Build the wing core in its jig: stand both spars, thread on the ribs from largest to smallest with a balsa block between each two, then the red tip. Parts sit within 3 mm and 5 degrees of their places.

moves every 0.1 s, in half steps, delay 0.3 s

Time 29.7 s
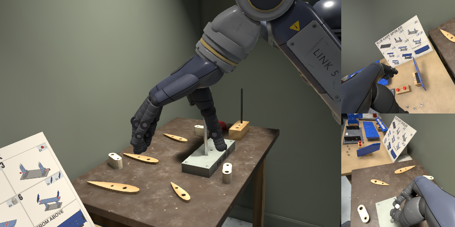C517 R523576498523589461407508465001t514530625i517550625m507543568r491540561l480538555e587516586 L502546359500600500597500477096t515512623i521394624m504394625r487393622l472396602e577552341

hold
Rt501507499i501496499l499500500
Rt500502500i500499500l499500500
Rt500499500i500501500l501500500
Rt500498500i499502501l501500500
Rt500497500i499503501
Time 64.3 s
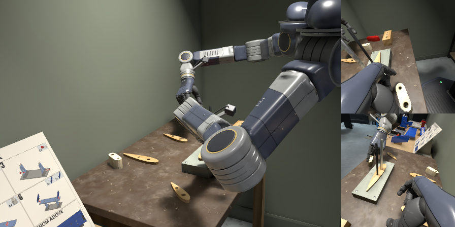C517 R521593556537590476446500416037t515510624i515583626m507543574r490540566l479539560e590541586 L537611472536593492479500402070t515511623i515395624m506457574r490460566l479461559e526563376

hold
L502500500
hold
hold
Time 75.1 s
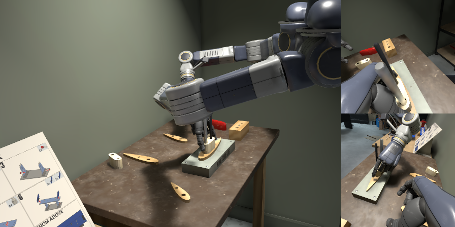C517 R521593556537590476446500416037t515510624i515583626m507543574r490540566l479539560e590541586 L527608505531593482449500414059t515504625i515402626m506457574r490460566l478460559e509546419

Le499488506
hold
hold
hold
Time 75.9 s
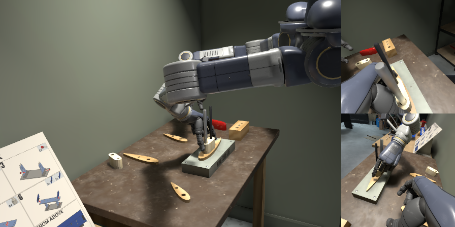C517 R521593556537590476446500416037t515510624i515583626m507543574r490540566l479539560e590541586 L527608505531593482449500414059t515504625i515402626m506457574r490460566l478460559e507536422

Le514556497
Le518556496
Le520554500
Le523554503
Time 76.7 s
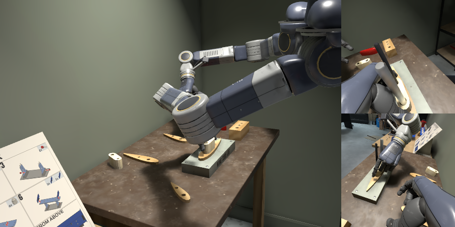C517 R521593556537590476446500416037t515510624i515583626m507543574r490540566l479539560e590541586 L527608505532593482449501414059t515504625i515402626m506457574r490460566l478460559e513557418

Le531542520
Le533538522
Le534534524
Le534532526
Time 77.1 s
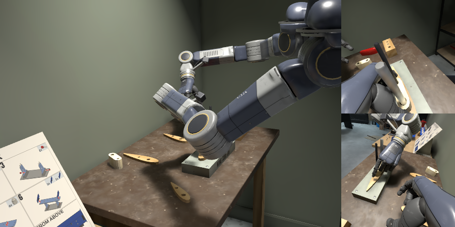C517 R521593556537590476446500416037t515510624i515583626m507543574r490540566l479539560e590541586 L527608505532593482449501414059t515504625i515402626m506457574r490460566l478460559e519568421

L500498500t500497500i499503500e530526526
L491484504t500489500i499511500e510502527
L476468511500498500500t500492500i500508500e487478527
L454452522500488500500t500496500i500503500r500500499
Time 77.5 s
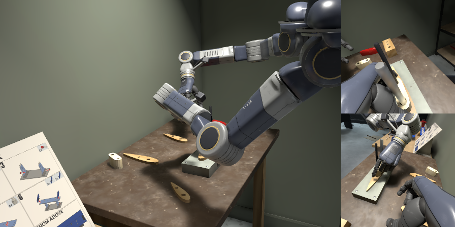C517 R521593556537590476446500416037t515510624i515583626m507543574r490540566l479539560e590541586 L527608505532593482449501414059t515504625i515402626m506457574r490460566l478460559e527576425

L440442525498474500500t501490500i501509500m500500497r500500497l501500498
L440454517499452506500t501483499i501516499
L448476505497432513500t500501500i500498500m500500501r500500501l500501501
L458490496492424518500t499505500i499494500l500500502
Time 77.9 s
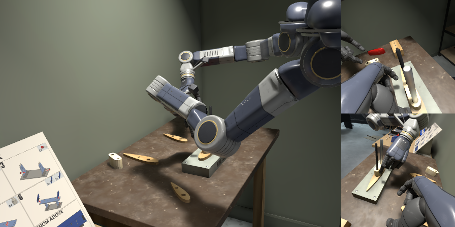C517 R521593556537590476446500416037t515510624i515583626m507543574r490540566l479539560e590541586 L519600509533593484455500411046t515495625i515411626m506457574r490460566l478460559e526574431

L464494495486424523500t499508500l500500502
L469498498481428526500
L467500501477430525500
L467500501474430520500
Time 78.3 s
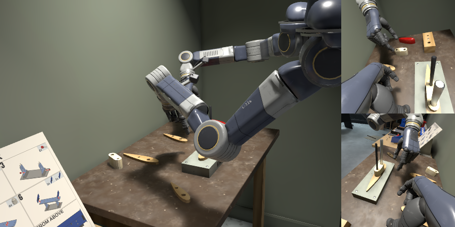C517 R521593556537590476446500416037t515510624i515583626m507543574r490540566l479539560e590541586 L508595511528596495504493400040t515491625i515414626m506457574r490460566l479461559e526575426

L465500499472430514500e483470534
L463502500477428509500
L461504498487424505500
L462506494500420502500
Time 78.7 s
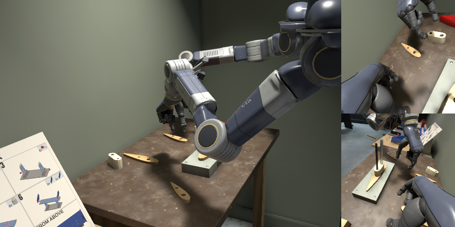C517 R521593556537590476446500416037t515510624i515583626m507543574r490540566l479539560e590541586 L500596511517598489556481420042t515492624i515414626m506457574r490460566l479461560e526575426

L461510492511418502500
L463514491520418506500
L467516490527420513500e518522496
L472514492528422519500
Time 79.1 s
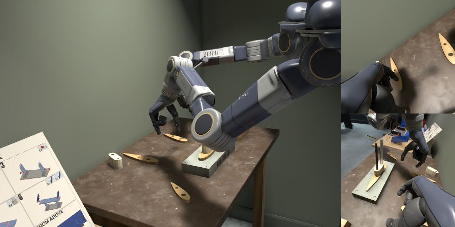C517 R521593556537590476446500416037t515510624i515583626m507543574r490540566l479539560e590541586 L489597510521598497594479473042t515492624i515414626m506457574r490460566l479461560e525571434

L472516492527424523500
L472516494524424526500
L471518496517424525500
L471526500510424520500
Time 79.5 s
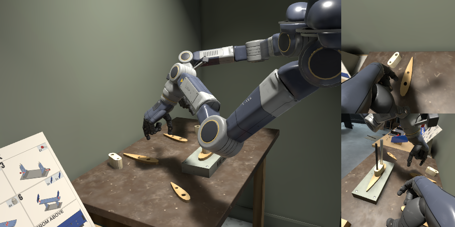C517 R521593556537590476446500416037t515510624i515583626m507543574r490540566l479539560e590541586 L482600510506597522597489522042t515492624i515414626m506457574r490460566l479461560e529575434

L469532500505426515500
L477540499502446508500
L489542498500470502500
L497528496500486502500
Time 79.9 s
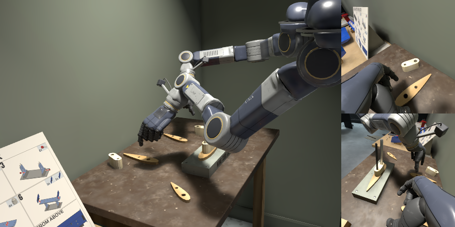C517 R521593556537590476446500416037t515510624i515583626m507543574r490540566l479539560e590541586 L474606510474593527570499571042t515492624i515414626m506457574r490460566l479461560e533576441

hold
L502500498
hold
L502500498t500496500i500502500
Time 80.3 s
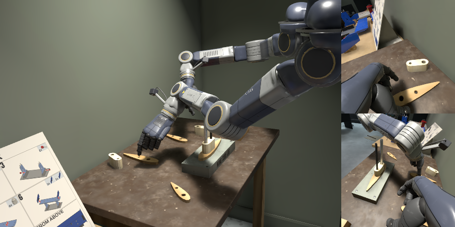C517 R521593556537590476446500416037t515510624i515583626m507543574r490540566l479539560e590541586 L471613510466592520553501585042t515492624i515414626m506457574r490460566l479461560e535571451

L502518498t500494500i500503500
L500540498i500503500
L500544498502500500500t500496500i500504500
L502536498t500497500i500504500
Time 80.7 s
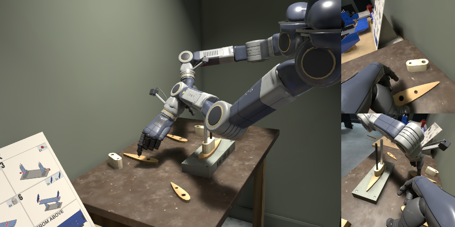C517 R521593556537590476446500416037t515510624i515583626m507543574r490540566l479539560e590541586 L471614510466592520553501585039t515490624i515415626m506457574r490460566l479461560e535571451

L505532493t500497500i500504500
Lt500497500i500505500
L499496504500500500500t500496500i500506500
L499486506502500502500t500496500i500506500
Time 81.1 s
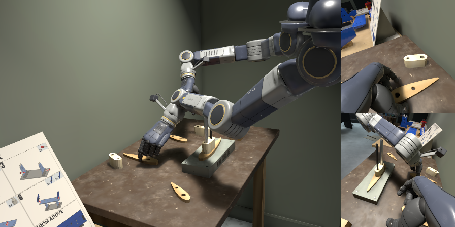C517 R521593556536590477446500416037t515510624i515583626m507543574r490540566l479539560e590541586 L471620510466591522553499585032t515485624i515420626m506457574r490460566l479461560e536570452

Lt500496500i500506500
Lt500496500i500507500
Lt500496500i500507500
Lt500496500i500507500
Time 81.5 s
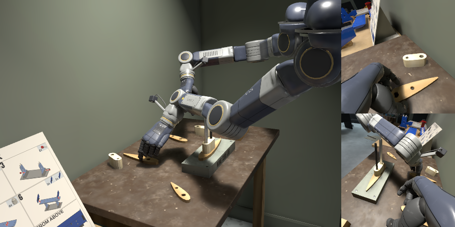C517 R521594556537590476446500416037t515510624i515583626m507543574r490540566l479539560e590541586 L470620511466592522553499585024t515481624i515426626m506457574r490460566l479461560e536571452

Lt500495500i500507500
Lt500495500i501507500
Lt500495500i501507500
Lt500495500i501507500
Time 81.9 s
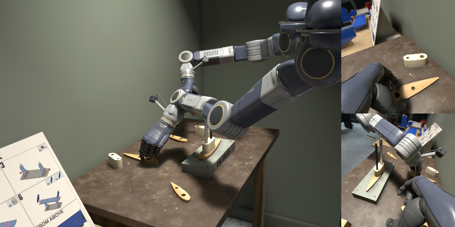C517 R521593556537590476446500416037t515510624i515583626m507543574r490540566l479539560e590541586 L470620511466591522553499585015t515476625i515435626m506457574r490460566l479461560e536571452

Lt500495500i501507500
Lt500495500i501507499
Lt500495500
Lt500494500
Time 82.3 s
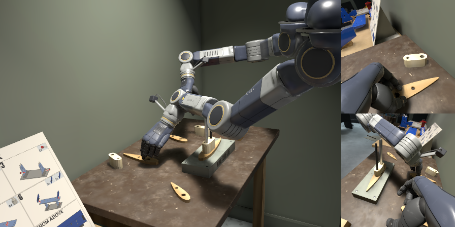C517 R521593556537590476446500416037t515510624i515583626m507543574r490540566l479539560e590541586 L470620511466591522553499585005t515470625i516443626m506457574r490460566l479461560e536571452

Lt500494500e490490500
L502498498t500494500e478480494
R502498498 Lt500494500e474476495
Lt500495498i500504499r500500499l500500499e476476495
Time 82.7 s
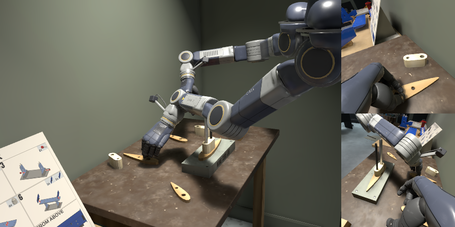C517 R521593556537590476446500416037t515510624i515583626m507543574r490540566l479539560e590541586 L470620511466591522553499585000t515464625i517449625m506457574r490460566l479461560e536571452

Lt501493497i501508498m500500497r500500497l500500497e477474497
Lt501495498i501506498e477472499
Lm500500497r500500497l500500497e478470501
Lm500500497r500499498l500499498e480468500
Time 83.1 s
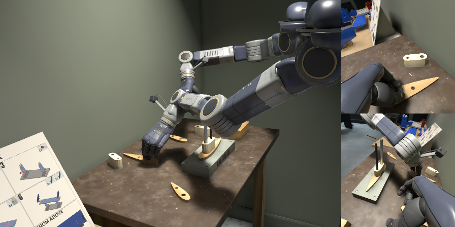C517 R521593556537590476446500416037t515510624i515583626m507543574r490540566l479539560e590541586 L470620511466591522553500585000t515460625i516448626m506457574r490460566l479461559e532567450

Lr500499498e482468504
Lt501496498e485466505
Lt500496498e487466507
Li501504499e489466508
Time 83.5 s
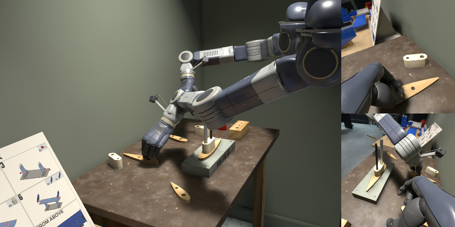C517 R521593556537590476446500416037t515510624i515583626m507543574r490540566l479539560e590541586 L470620511466591522553499585000t515460625i517449625m506457570r490459562l478460556e526561450

Lm500499499r499500499e492466510
Le494466511
Le497466513
Le499466513
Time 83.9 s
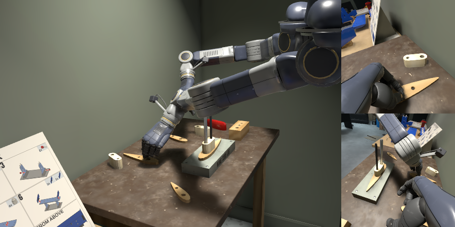C517 R521593556537590476446500416037t515510624i515583626m507543574r490540566l479539560e590541586 L470620511466591522553499585000t515460624i517449626m506457569r490459561l478460555e523553451

Le501466514
hold
Le504490507
L502498498
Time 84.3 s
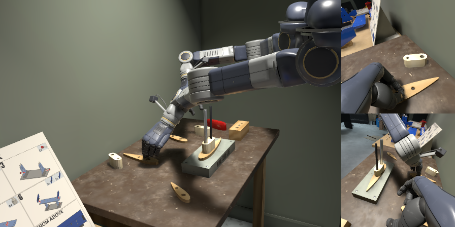C517 R521593556537590476446500416037t515510624i515583626m507543574r490540566l479539560e590541586 L470620511466591522553499585000t515461624i517449625m506456568r490459561l478460555e522546453

hold
Lt500496499i500503499
hold
Lt500501499i500497500m500501501r500500501
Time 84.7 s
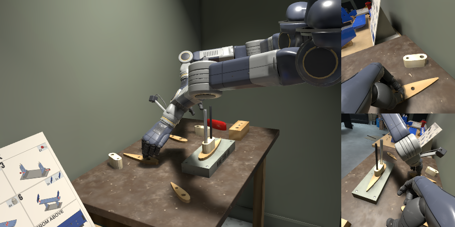C517 R521593556537590476446500416037t515510624i515583626m507543574r490540566l479539560e590541586 L470620511466591522553499585000t515461624i517449625m506456568r490459561l478460555e522542454

L503498495t500513500i498482502m500501504r500500502l501501502
Lt500523500i498473501m500500506l501502503
L503498495t500522500i498473500m500500505r500500502
L503498495r500500502l500500502
Lr500500502
L503498495t501501500i500499499r500500502
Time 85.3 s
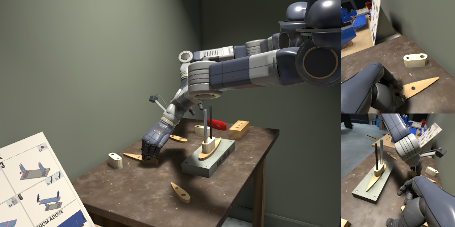C517 R521593556537590476446500416037t515510624i515583626m507543574r490540566l479539560e590541586 L470620511466591522553499585011t515473624i516436628m506457572r490459563l479461557e521542454

L503498495498500498500l500500501
L503498495
Lt500499501i500501500
L504498497
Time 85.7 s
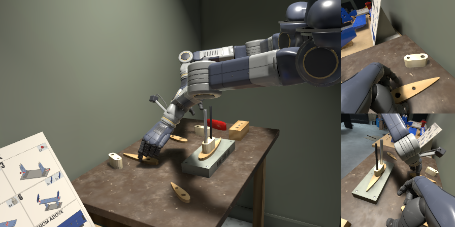C517 R521593556537590476446500416037t515510624i515583626m507543574r490540566l479539560e590541586 L471620510466591522553499585032t515486624i515421626m506457574r490459565l478461559e521542454

L503498495t500499500
hold
hold
hold
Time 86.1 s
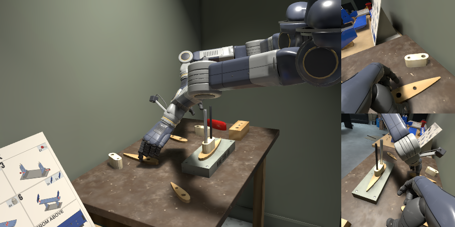C517 R521593556537590476446500416037t515510624i515583626m507543574r490540566l479539560e590541586 L471620510467592521553500585031t515485625i515422625m506457574r490459566l478461560e521542454

L502510498
L502520498
L502516498
hold
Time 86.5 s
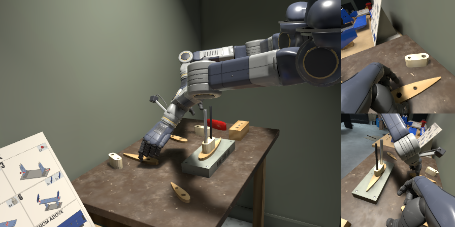C517 R521593556537590476446500416037t515510624i515583626m507543574r490540566l479539560e590541586 L471620510467592521553500585030t515484624i515422625m506457574r490459566l478461560e521542454

L504500497
hold
Lt500496500i500504500
Li500505500
L502500498i500505500
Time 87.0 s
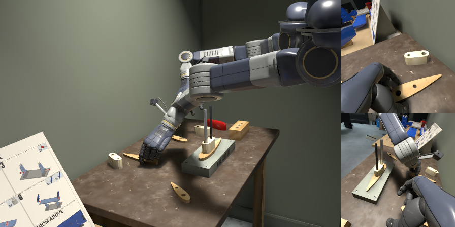C517 R521593556537590476446500416037t515510624i515583626m507543574r490540566l479539560e590541586 L471623510467592521553500585029t516484624i515422625m506457574r490459566l478461560e522544454

Lt499496500i500505500
Lt499496500i500505500
Li500506500
Lt499496500i499506500
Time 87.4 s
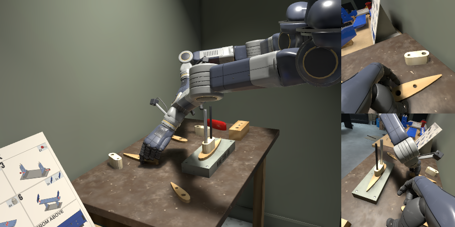C517 R521593556537590476446500416037t515510624i515583626m507543574r490540566l479539560e590541586 L471623510467592521553500585024t516481624i515426626m506457574r490459566l478461560e522544454

Lt500496500i500506500
Lt500499500i500507500
Lt500496499i501506498
Lt500490498i501511497m500500497r500500498l501500498
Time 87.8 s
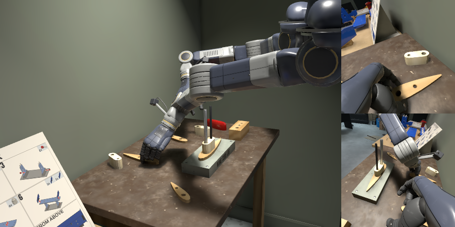C517 R521593556537590476446500416037t515510624i515583626m507543574r490540566l479539560e590541586 L471623510467592521553500585019t515478624i515431626m506457574r490459566l478461560e522544454

Lt501483496i502515495r500500497
Lt501483496i502515495m500500497l501499497
Lt501483496i502516495m500500497r500500497
Lm500500497r500500497l501500497
Lm500500497l500500498
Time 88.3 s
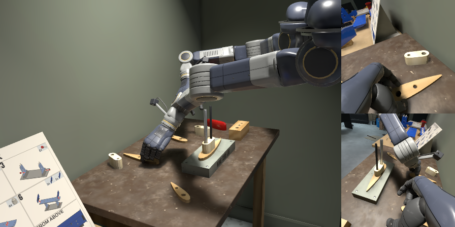C517 R521593556537590476446500416037t515510624i515583626m507543574r490540566l479539560e590541586 L471623510467592521553500585017t515477624i515434625m506457572r490459563l479461558e522544454

Lm500500497r500500497l500500498
Ll501502499
Lt501486497
Lm500500499
Ll501500500
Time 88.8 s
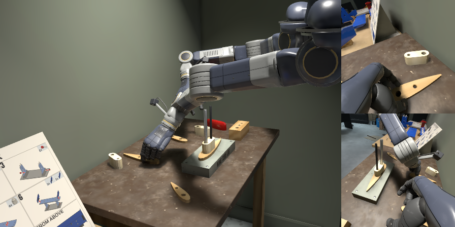C517 R521593556537590476446500416037t515510624i515583626m507543574r490540566l479539560e590541586 L471623510467592521553500585017t516477624i515434625m507456567r490460559l479460554e522544454

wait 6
L504476497500502500500
L509452496500506500500
L521430494500518500500e464444463
L537418490500530500500e458428445
L550412485500542500500e458428437
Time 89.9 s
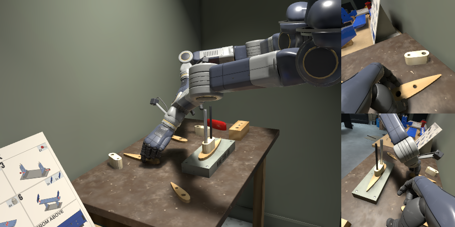C517 R521593556537590476446500416037t515510624i515583626m507543574r490540566l479539560e590541586 L472621510467592521554500584017t516477624i515434625m507456566r490460559l480462554e521543454

L564410483500552500500e464426424
L572408481500558500500e474420424
L574404482500562500500e484416424
L578408482500566500500e491426418
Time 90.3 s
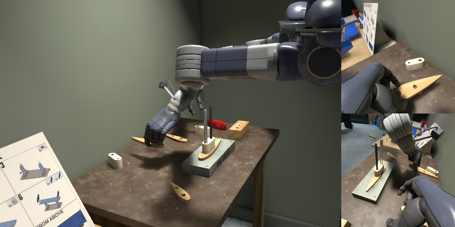C517 R521593556537590476446500416037t515510624i515583626m507543574r490540566l479539560e590542586 L479604509472592528571500571017t516477624i515434625m507456566r490460559l480462554e512529442

L578404484500568500500e498430413
L580410483500570500500e506436413
L586418482500574498500e509458406
L587440484500574498500e503496407
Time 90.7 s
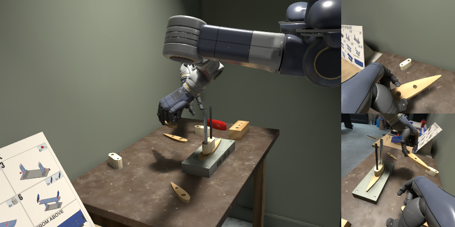C517 R521593556537590476446500416037t515510624i515583626m507543574r490540566l479539560e590541586 L498582505490592538597500525017t516477624i515434625m507456566r490460559l480462554e509507420

L583470485500572500500e502514424
L565500488502558500500e501518447
L540522494502534500500
L520526498502516500500
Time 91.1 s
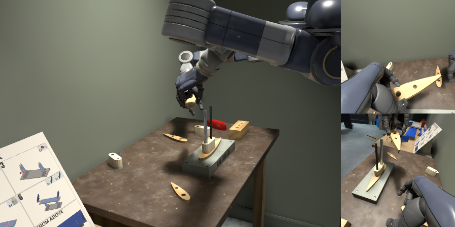C517 R521593556537590476446500416037t515510624i515583626m507543574r490540566l479539560e590541586 L514568502508592537598500478017t516477624i515434625m507456566r490460559l480462554e510502405

L508512498
hold
hold
L500504498503502495500
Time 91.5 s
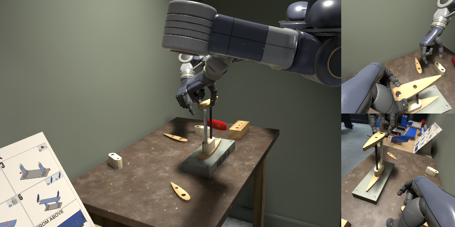C517 R521593556537590476446500416037t515510624i515583626m507543574r490540566l479539560e590541586 L525571500518592534587501451017t516477624i515434625m507456566r490460559l480462554e509506398

L498510500507504492500
L500512500505504495500
L502510498
L502508498
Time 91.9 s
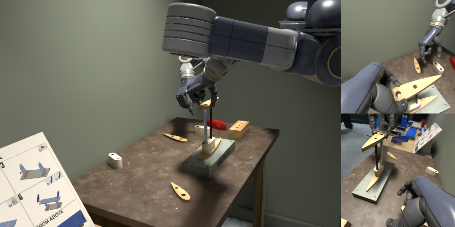C517 R521593556537590476446500416037t515510624i515583626m507543574r490540566l479539560e590541586 L525571500520592535586500450017t516477624i515434625m507456566r490460559l480462554e509508397

L502508498
hold
hold
hold
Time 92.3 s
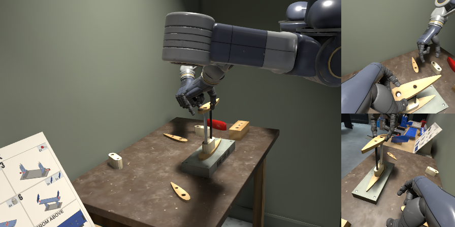C517 R521593556537590476446500416037t515510624i515583626m507543574r490540566l479539560e590541586 L524574501523590536586499448017t516477624i515434625m507456566r490460559l480462554e509511396

L501514496
L501532496498500498500e497516507
L499546496e496526509
L499552496e495538507
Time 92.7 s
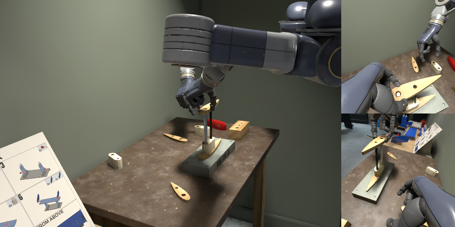C517 R521593556537590476446500416037t515510624i515583626m507543574r490540566l479539560e590541586 L524574501523590536586499448017t516477624i515434625m507456566r490460559l480462554e509512396

L502554498e493542504
L502556498e495546505
L502556498e497548505
L502554498e501548504
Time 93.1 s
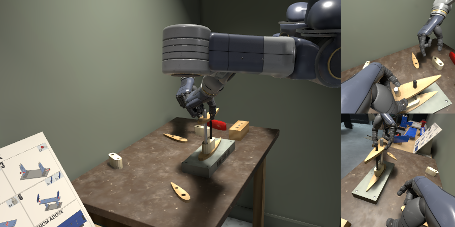C517 R521593556537590476446500416037t515510624i515583626m507543574r490540566l479539560e590541586 L524584500524591535586498448017t516477624i515434625m507456566r490460559l480462554e508517397

L502546498e500538502
L502538498
L501528496
L501516496
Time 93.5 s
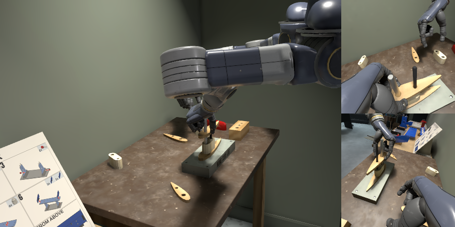C517 R521593556537590476446500416037t515510624i515583626m507543574r490540566l479539560e590541586 L524596500524591535585497448017t516477624i515434625m507456566r490460559l480462554e507528398

L502506498
hold
L502500498
hold
